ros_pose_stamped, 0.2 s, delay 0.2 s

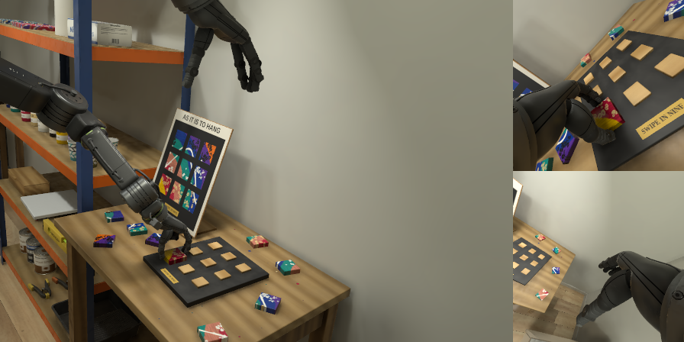R 481 -304 530, 0 0 -100, 100 0 0, 81, tips 13 -10 103, 18 89 104, 3 90 105, -11 90 102, -24 88 86. L 576 44 34, 0 0 -100, -99 -12 0, 53, tips 12 -6 105, 20 -72 105, 5 -72 105, -8 -35 50, -18 -34 45. Base. Camera 184 -867 607, 54 78 -31, 84 -53 11
right_pose: {position: {x: 0.4815, y: -0.3041, z: 0.5301}, orientation: {x: -0.707, y: -0.707, z: 0.000, w: 0.001}}
right_gripper: {position: 0.0806}
right_thumb: {thumb_x: 0.0125, thumb_y: -0.0103, thumb_z: 0.1033}
right_index: {index_x: 0.0178, index_y: 0.0890, index_z: 0.1043}
right_middle: {middle_x: 0.0033, middle_y: 0.0896, middle_z: 0.1053}
right_ring: {ring_x: -0.0106, ring_y: 0.0899, ring_z: 0.1022}
right_little: {little_x: -0.0237, little_y: 0.0878, little_z: 0.0858}
left_pose: {position: {x: 0.5764, y: 0.0445, z: 0.0345}, orientation: {x: 0.750, y: -0.662, z: -0.001, w: 0.001}}
left_gripper: {position: 0.0535}
left_thumb: {thumb_x: 0.0125, thumb_y: -0.0063, thumb_z: 0.1046}
left_index: {index_x: 0.0197, index_y: -0.0723, index_z: 0.1053}
left_middle: {middle_x: 0.0055, middle_y: -0.0724, middle_z: 0.1055}
left_ring: {ring_x: -0.0084, ring_y: -0.0348, ring_z: 0.0504}
left_little: {little_x: -0.0184, little_y: -0.0337, little_z: 0.0453}
base: {forward: 0.0000, left: 0.0000, turn_left: 0.000}

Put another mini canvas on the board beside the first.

right_pose: {position: {x: 0.4814, y: -0.3038, z: 0.5302}, orientation: {x: -0.707, y: -0.707, z: 0.000, w: 0.001}}
left_pose: {position: {x: 0.5798, y: 0.0368, z: 0.1190}, orientation: {x: 0.772, y: -0.635, z: 0.000, w: 0.000}}
left_gripper: {position: 0.0538}
left_thumb: {thumb_x: 0.0124, thumb_y: -0.0067, thumb_z: 0.1046}
left_index: {index_x: 0.0196, index_y: -0.0724, index_z: 0.1052}
left_middle: {middle_x: 0.0054, middle_y: -0.0725, middle_z: 0.1055}
left_ring: {ring_x: -0.0084, ring_y: -0.0338, ring_z: 0.0544}
left_little: {little_x: -0.0174, little_y: -0.0333, little_z: 0.0486}
